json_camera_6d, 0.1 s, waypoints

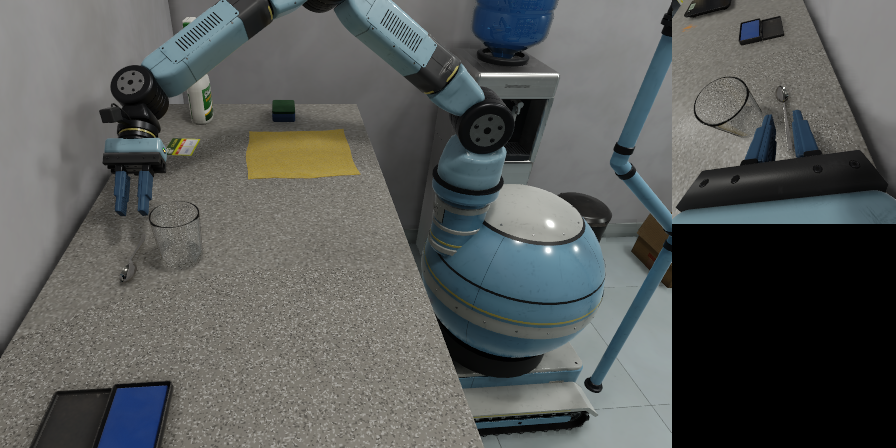R -354 -29 807, 6 96 -29, -99 3 -10, 26. Camera 526, 4 -82 -57
{"arm": {"position": [-0.354, -0.029, 0.807], "rotation": [0.088, -0.295, -0.951, -0.995, 0.027, -0.100], "gripper": 0.026}}

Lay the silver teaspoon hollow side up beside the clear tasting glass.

{"arm": {"position": [-0.356, -0.060, 0.804], "rotation": [0.079, -0.295, -0.952, -0.996, 0.019, -0.088], "gripper": 0.026}}
